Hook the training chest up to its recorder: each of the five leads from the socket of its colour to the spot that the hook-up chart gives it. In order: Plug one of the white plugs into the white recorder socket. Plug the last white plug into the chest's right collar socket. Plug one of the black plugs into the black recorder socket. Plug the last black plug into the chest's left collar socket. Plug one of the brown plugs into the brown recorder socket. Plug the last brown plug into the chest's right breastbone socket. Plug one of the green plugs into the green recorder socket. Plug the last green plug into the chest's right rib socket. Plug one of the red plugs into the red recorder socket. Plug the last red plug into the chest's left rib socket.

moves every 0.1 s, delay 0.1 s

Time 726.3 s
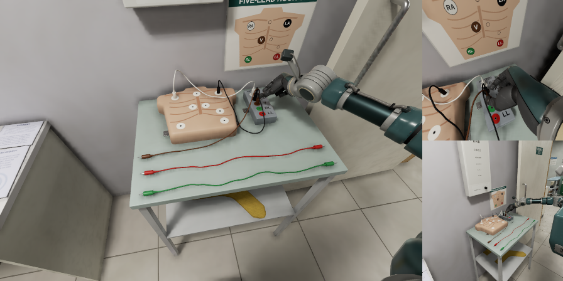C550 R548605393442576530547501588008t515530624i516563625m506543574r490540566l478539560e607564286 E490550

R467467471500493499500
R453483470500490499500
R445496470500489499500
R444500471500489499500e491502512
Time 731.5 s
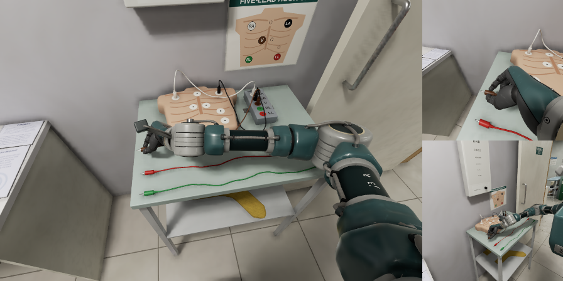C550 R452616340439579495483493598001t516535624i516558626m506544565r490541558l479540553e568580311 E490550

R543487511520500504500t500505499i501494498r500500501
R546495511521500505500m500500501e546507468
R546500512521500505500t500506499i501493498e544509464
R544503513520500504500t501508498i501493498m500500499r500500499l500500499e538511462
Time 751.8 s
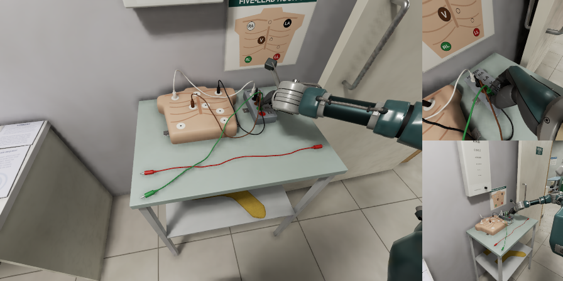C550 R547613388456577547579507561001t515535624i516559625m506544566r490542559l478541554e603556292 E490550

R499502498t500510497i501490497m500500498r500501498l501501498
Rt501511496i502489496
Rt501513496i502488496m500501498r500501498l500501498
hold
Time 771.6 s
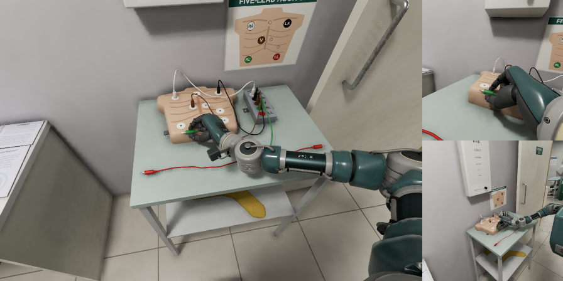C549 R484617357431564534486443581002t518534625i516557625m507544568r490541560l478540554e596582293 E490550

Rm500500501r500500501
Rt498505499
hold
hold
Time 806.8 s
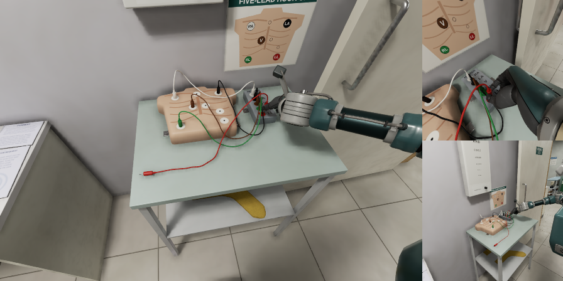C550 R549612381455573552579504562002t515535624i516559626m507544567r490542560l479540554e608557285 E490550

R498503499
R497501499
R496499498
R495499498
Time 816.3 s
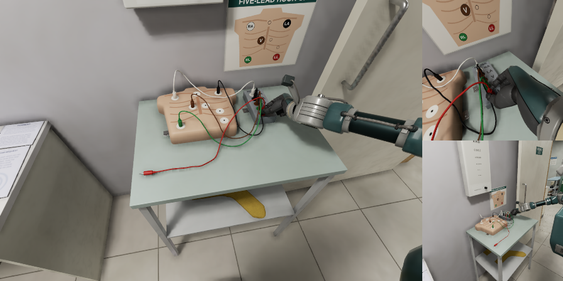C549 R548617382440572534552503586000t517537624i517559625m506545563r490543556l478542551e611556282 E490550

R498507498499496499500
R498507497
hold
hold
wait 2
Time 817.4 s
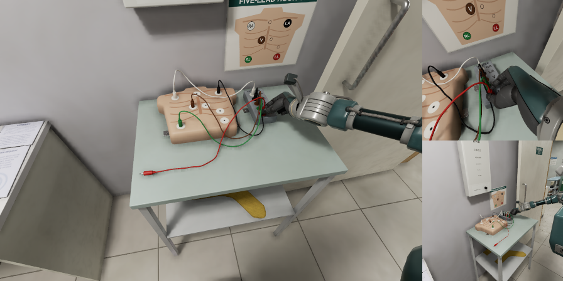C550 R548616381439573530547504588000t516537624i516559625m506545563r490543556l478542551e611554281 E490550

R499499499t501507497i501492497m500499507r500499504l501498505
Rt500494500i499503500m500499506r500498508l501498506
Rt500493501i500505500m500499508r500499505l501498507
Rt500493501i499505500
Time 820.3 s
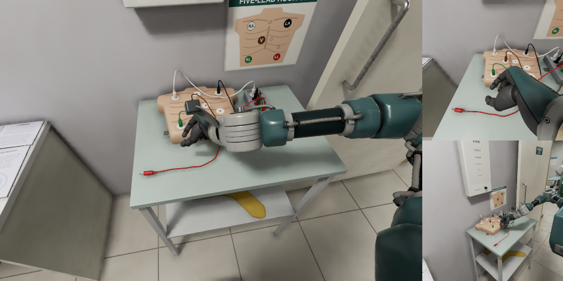C550 R479604336437578500500500600009t515530624i515563625m507544575r490541566l479539560e589552305 E490550

R452524474500492499500e456520523
R462526479500495499500e462519517
R472524485e471519511
R482518490500499500500
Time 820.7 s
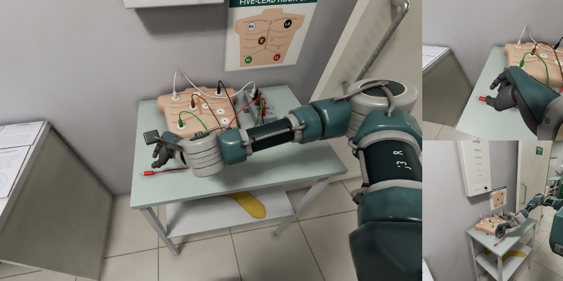C550 R459614326439579493488500599009t515530624i515563625m507544575r490541566l479539560e571559315 E490550

R489512493
R495506496
R498503498
hold
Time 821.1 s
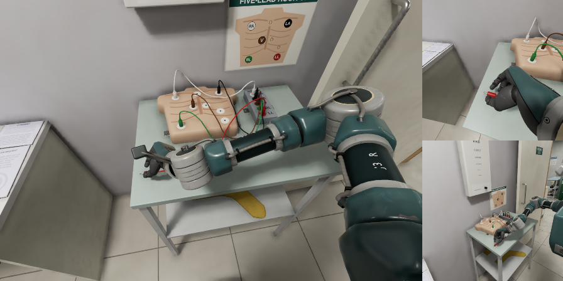C550 R454620323439579492487500599009t515530624i515563625m507544575r490541566l479539560e565564316 E490550

R499500499
hold
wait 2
R499506502501500500500
R500512505502500500500
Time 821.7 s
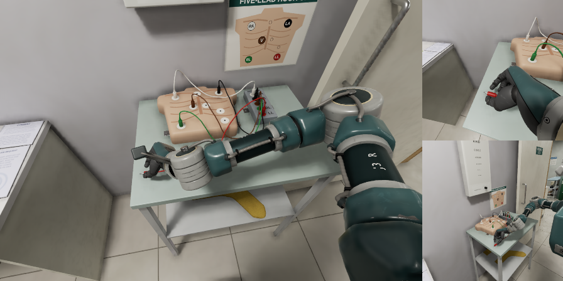C550 R454620323439579492487500599009t515530624i515563625m507544575r490541566l479539560e565565317 E490550

R500515504
R500514502e499506499
R499512500
R499508499t500502500i500498500
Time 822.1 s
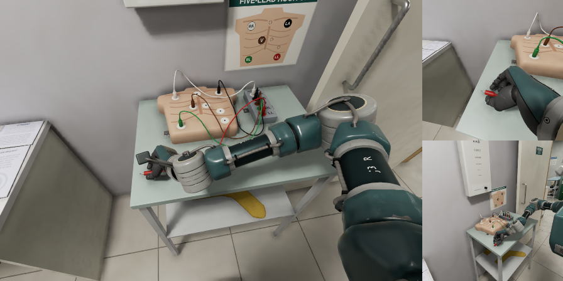C550 R454626325439579493488499599009t515530624i515563625m507544575r490541566l479539560e565568316 E490550

Rt500504500i501496500
R500504499
R499504499500501499500t498504500i500496500
Rt498504500i500496500
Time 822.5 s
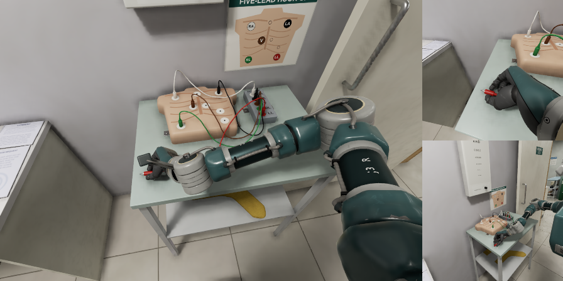C550 R454627325439579494488499599004t517533624i516560625m506544575r490541566l479539560e565569316 E490550

Rt498504500i500496500
Ri501495500
Rt498503499i500497499
Rt498508497i501494497m500500498r500500499l500500499
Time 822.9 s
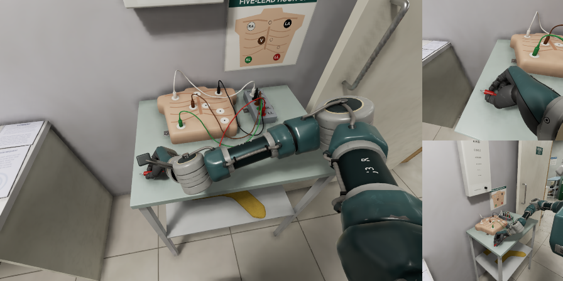C550 R454627325439579494488498599002t518534625i516558626m506544575r490541566l479539560e565569316 E490550

Rt498512496i501490496m500500497r500500497l501500497
Rt499512496i502489496
R500503499m500500497r500500497
R500500499m500500497r500500497l501500497
R499495499m500500497
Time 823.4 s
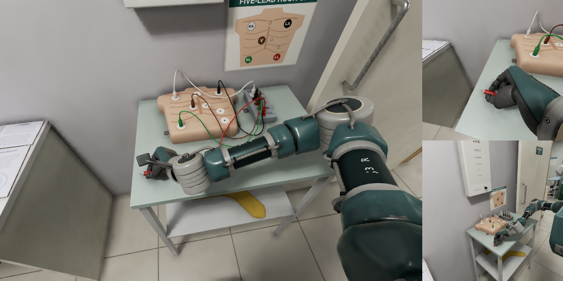C550 R454627325439579494488499599000t518535624i517557625m507544572r490541563l479539557e565569316 E490550

R499486499m500500497r500500497
R500477499t499507498i500493498m500500497r500500497l500500498
R505468501502499500500t500504499i500496499m500500497l500501498e510476501
R513464505505499500500r499501499l500501499e516475497
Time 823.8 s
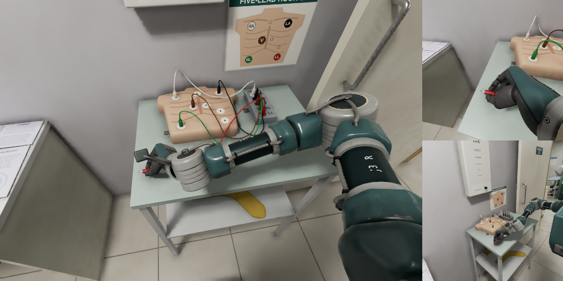C550 R454622325439579494488499599000t516535624i517558625m507544568r491540559l479539554e565566316 E490550

R528469512509499501500l500501500e534481488
R541480519512499502500e550491478
R550490523514499503500r500501501e555497470
R552497524515499503500m500500501e554504464
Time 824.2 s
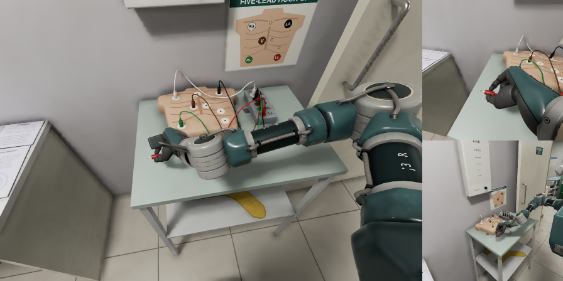C550 R465611330438579502487487598001t516535624i516558625m507544566r490541558l479540553e579559312 E490550

R551499524515499503500i500495498e551507460
R551499524515499502500t501506498i500494498e546506458
R551500525515499502500t501508498i501493498m500500499r500501499l500501499e540508457
R551500525514499503500t501509497i501492497m500501498r500501498e536509456
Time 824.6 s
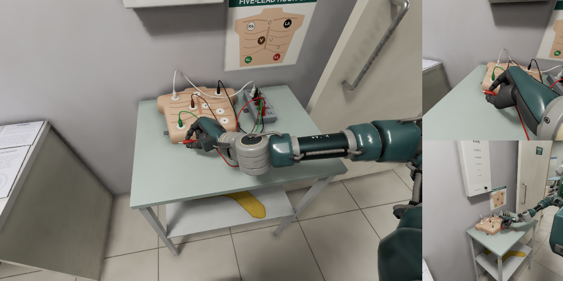C550 R487609341435574518486466593001t516535624i516558625m507544567r490542559l479540553e599560296 E490550

R551500525514499503500t501510497i501490497m500500497l500501498e528510459
R549502524514499502500t501511496i502489496m500501498r500501498e521509465
R539507522510499501500m500500498e513512475
R528512520506499501500t501511497
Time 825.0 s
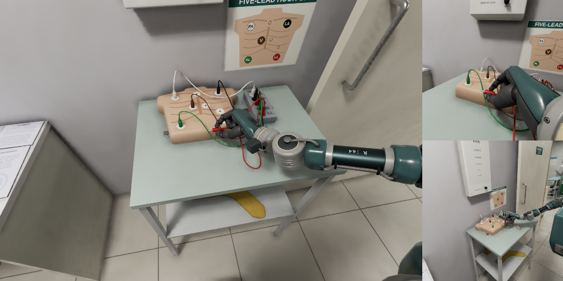C550 R508609353432567531486447584000t517536624i516558625m507544564r490543557l478542552e611564279 E490550

R514513514m500500499
R504512508t501510497i501491497
R498506503501501500500t501509497i501492497r499500499e498509500
R498502501t501505499i501496499e499508498
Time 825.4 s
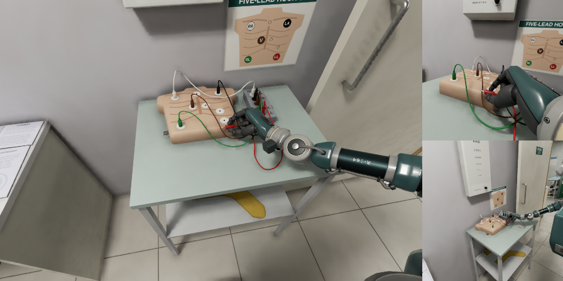C550 R516614359431565533486443581001t517536624i516557625m507545563r490543557l478542551e612569276 E490550

Rm500500502r500499501l500500501
Rt500504499r500499502l501499502
Rm500499503
hold
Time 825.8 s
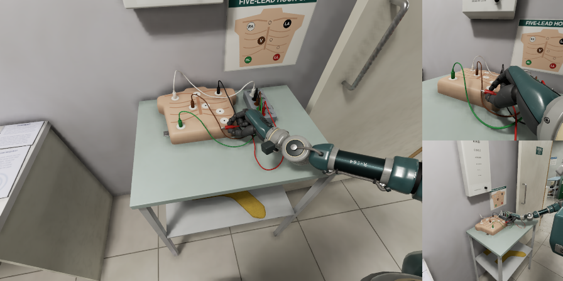C550 R516615360432564534486443581001t517535625i516558626m507545564r490542557l478541552e612571276 E490550

hold
hold
Rr500500501l500500501
R498499499
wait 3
R499500501i500496499m500500501
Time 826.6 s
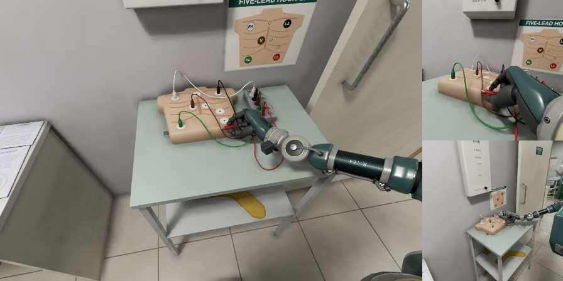C550 R516615360432564534486443581001t517535625i516558625m507544566r490542559l478541554e612571276 E490550

R500502503r500499501
R500503503l501500501e498509499
R499503502t500504499m500500501e500508497
R499502501e499507498
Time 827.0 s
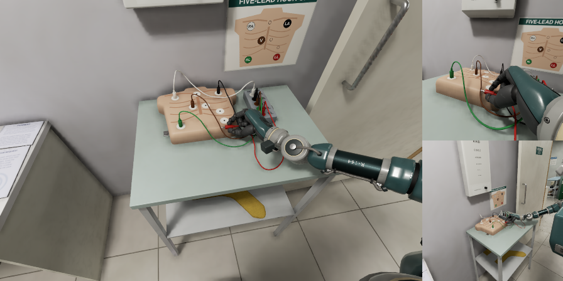C550 R516616361432564534486443581001t517535625i516558626m507544567r490541560l479540554e611572276 E490550

R499503501e499507498
R499504501e499507498
R500503502e499507498
R500503502e499507498
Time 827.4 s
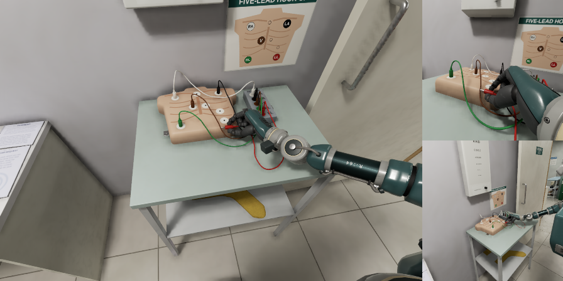C549 R516617362431564534486442581002t519535625i516558626m507544568r490541560l479540555e611575275 E490550

Re499506498
Rt497505499
Ri500497499m500500501
hold
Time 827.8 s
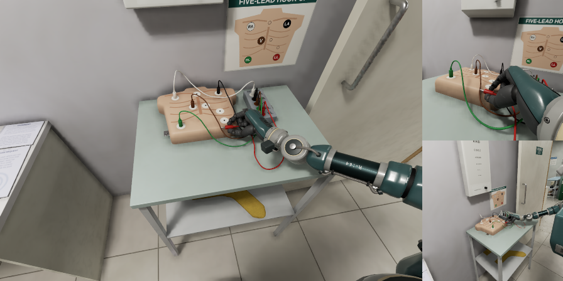C549 R517617362431564534486442580002t519534625i516558626m507544568r490541560l479540555e611577275 E490550

R499504501
hold
hold
R500499499t498509497i501492498
R500494496499500499500t499512496i502490497m500500498r500501498l500500499
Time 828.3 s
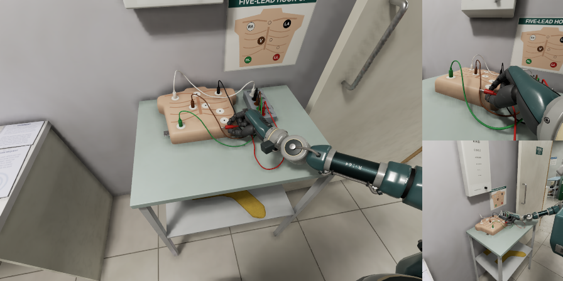C549 R517617363431564535486442580002t517534625i516558625m507544568r490541560l479540555e611577275 E490550

R499484492500500497500t499511496i502489496m500500497l500500498
R497477489502500494500t500508498i501491497r500501497
R497478490503500488500t500506498i500492497m500501498l500501498e505474502
R495485494503499483500t501508498i501491498e502476506
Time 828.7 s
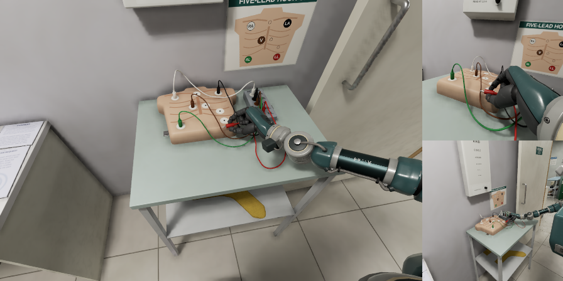C550 R517612360434567535484442580001t516535624i516558626m507544566r490542558l478541553e613570274 E490550

R495488496504499479500t501510497i502490497m500501498e498477510
R493488497505500475500i502491497r500501499e496478513
R492488497505500472500t500508497i501492497e493478517
R491489499505499471500t500507498i500494498e490477521
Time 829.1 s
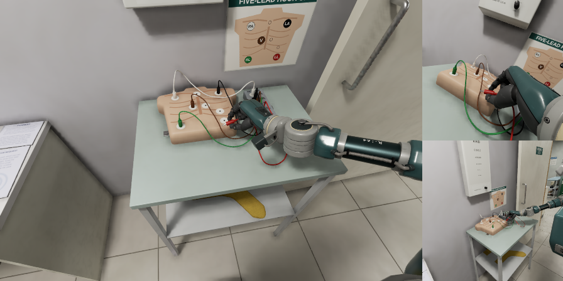C550 R516607358456581539468445577002t516534625i516557626m507545564r490543557l478541552e612561278 E490550

R491490501505499472500t500508498i500492498m500499501r500499501
R490491502505500472500t500510497i501491497
R489492502505500472500t500506498i501494498
R489493504505500472500t500507498i501493498l501499501
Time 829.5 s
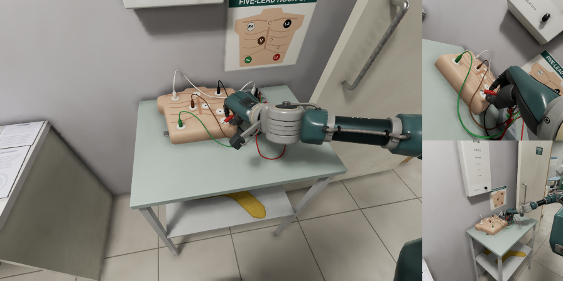C550 R514604359490589545447457574002t516535625i516558626m507544564r490542557l478542552e606552288 E490550

R489495506505500472500t501506498i501494498m499500501r500500501e467480532
R489496507506499472500m499500502l501499502e463480531
R489497507506499472500r500500501e463482528
R490500507505500472500t500506499r500500501e459485527
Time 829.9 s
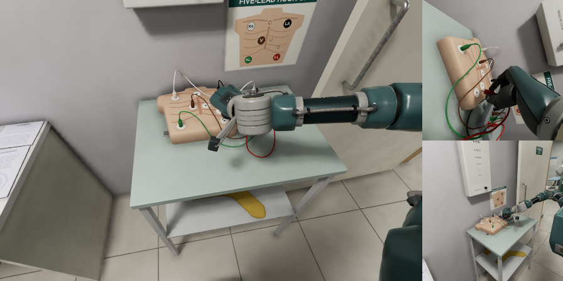C550 R511601362526582551433477571002t517534624i516558626m506544565r490542558l479540553e593544301 E490550

R492504508505500475500
R495510510504500481500m500500501
R499515509502500488500
R502514507501500494500
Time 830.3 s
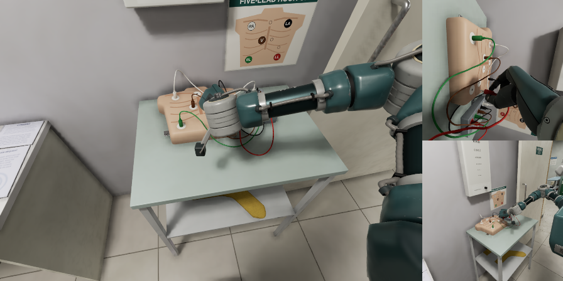C550 R510603367553563556428499570002t517534625i516558626m506544567r490542559l479540554e577541312 E490550

R503510504
R502506501
hold
R499500499
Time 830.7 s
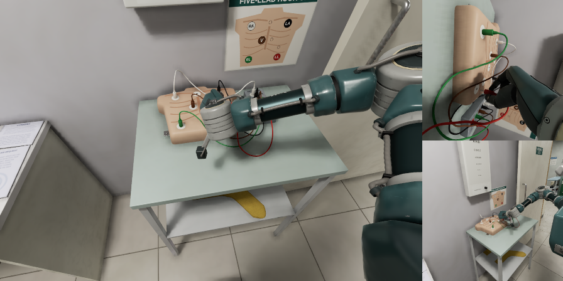C550 R511607368555561557428501570002t517534625i516558626m506544567r490542559l479540554e576542312 E490550

hold
hold
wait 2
R499502500t500508498i501493498
R499504501500500501500t500510497i501491497m500500498r500500499l500501499
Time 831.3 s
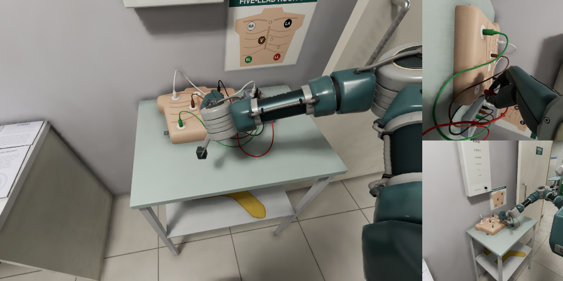C550 R511607369555561557428500570002t517534625i516558626m506544567r490542559l479540554e576543312 E490550

R499505500i501490497m500500497r499501498l500501498
R500504499i502490497
R500505499m500501498r500501498l500501498
R499504499m500501498
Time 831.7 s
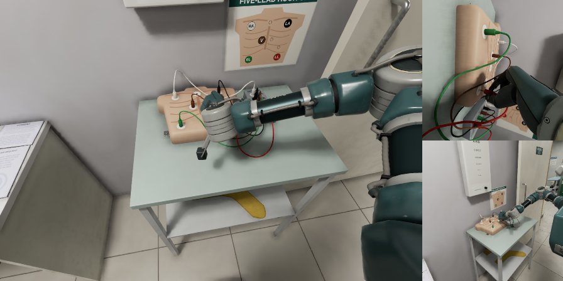C550 R511609369554562556428500570001t517535625i516558626m506544565r490543558l478541552e576544312 E490550

R499503499
hold
Rt499511497r499500499
Rt500513496i502488496
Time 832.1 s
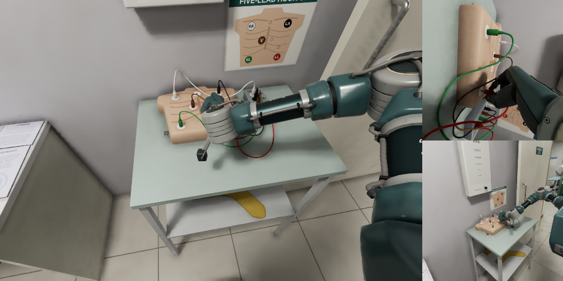C550 R511610369554562557428500570002t516535625i516558626m506545563r490543557l478542551e576545313 E490550

Rt500515495i502486495
Rt501517494i502483494
Rt501518494i502482493
Rt501516495i503484494
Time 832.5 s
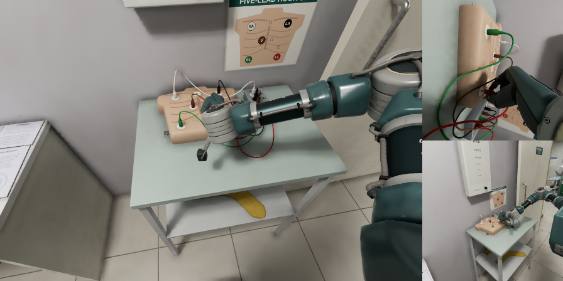C550 R511610369554562557428500570001t516536625i516558626m506545563r489543556l478542551e576545312 E490550

Rt501510497i502489497m500500499
hold
Rt501514495i502485494m501500500
R500502498t502522491i504477490m500500501
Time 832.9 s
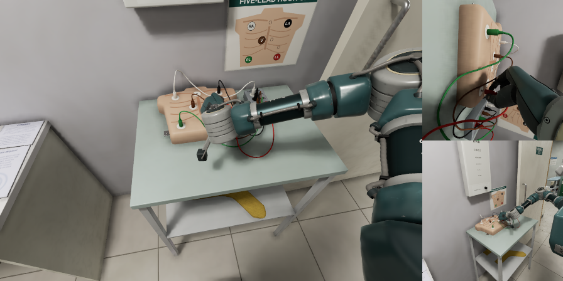C550 R511610369554562557428500570001t516536625i516558626m506545562r489543556l478542551e576545312 E490550

R500504497t503529487i506470485
R501506496500502500500t502526489i505474488
R501508496499505500500t503529487i506471486
R501510497499508499500t504532485i507468483e488503506
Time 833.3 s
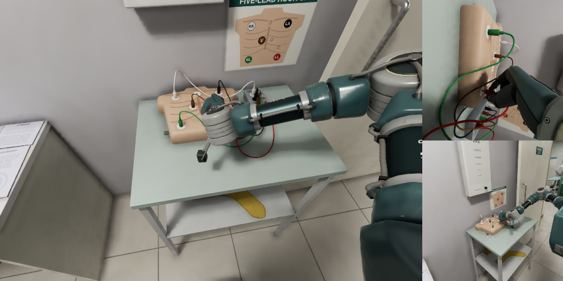C550 R511611369555562557429499570000t515537624i516558626m506545563r489543556l478542551e576545313 E490550

R500509499499511499500t504534483i507465481
R500510498499513499500m500500499
R500511499499515500500
R500510499498516500500
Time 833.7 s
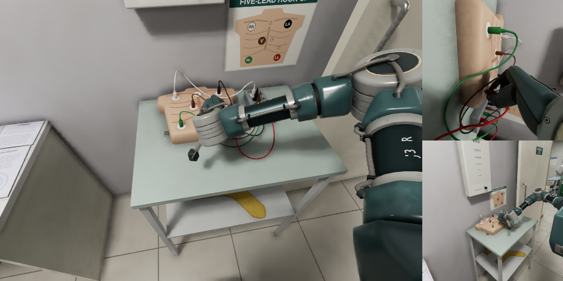C550 R511613369562562548439499579000t514538624i516558626m506545563r489543556l478542551e570547316 E490550

R501510499498516499500
R502509499498514499500
R502508498498511499500
R502507497498508500500
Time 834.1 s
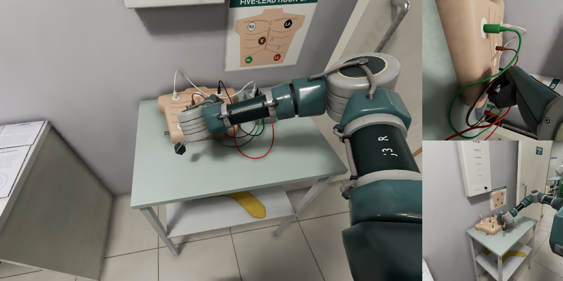C550 R511613369571562534457499590000t510538623i516559626m506545562r489543556l478542551e562550319 E490550

hold
hold
hold
hold
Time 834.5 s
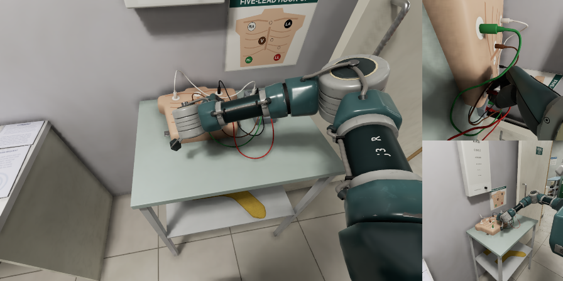C550 R511613369573562529464498593000t510539623i516559626m506545562r489543556l478542551e560551319 E490550

R503508497498501499500
hold
hold
R501503498t509532484
R499499499t507524490i505472487m500500502r500500502l500499501
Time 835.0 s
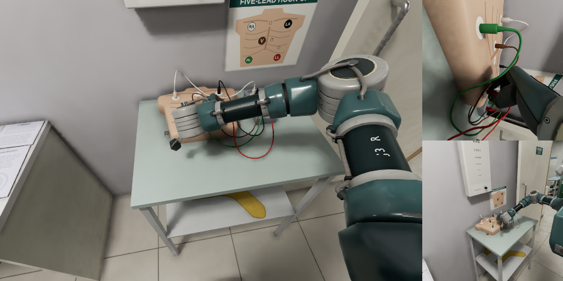C550 R511614369573562529464499593000t510539623i516559626m506545562r489543556l478542551e560551319 E490550

R499499499t506506498i502490496m500499507r500500504l501499502e496497501
R499499498t504494501i499503499m500499507r501497507l501498507e497496500
R499500498t503492501i498505499m500499509r501498507l501498505
Rt503492500l500499503
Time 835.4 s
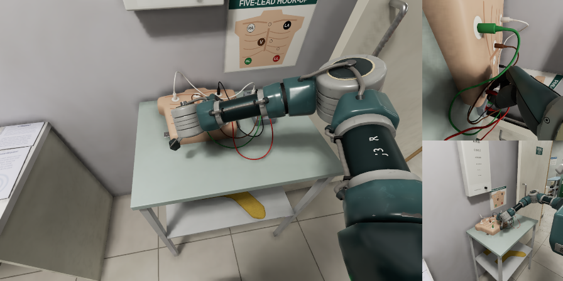C550 R510614369573562528465500593001t513536624i516560626m506544568r490542560l479541554e559550319 E490550

Rt501495500i499504500m500499504r500499503l500500502
Rt500499500i500501500m500500502r500500502l500500502
hold
Ri500499500
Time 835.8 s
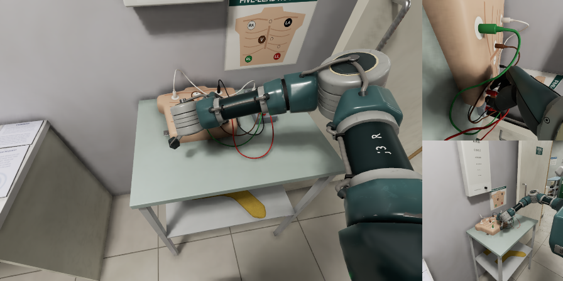C550 R510612369573562528464500593010t515529624i515564625m507544574r490540566l479539559e559549319 E490550

Rl500500501
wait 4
R500500499
hold
hold
hold
R500498499
R500496500
R500495500
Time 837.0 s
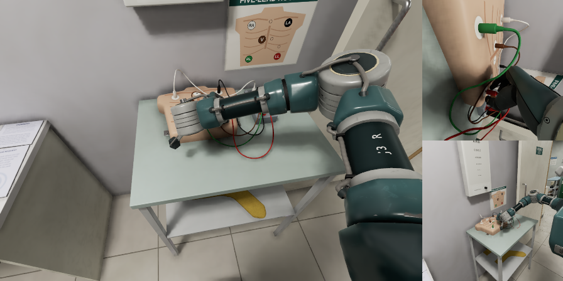C550 R511612369573562528464500593009t515530624i515563625m507544574r491540566l478539559e559548319 E490550

R500495499
hold
R499498499
Rt500503500i500498500
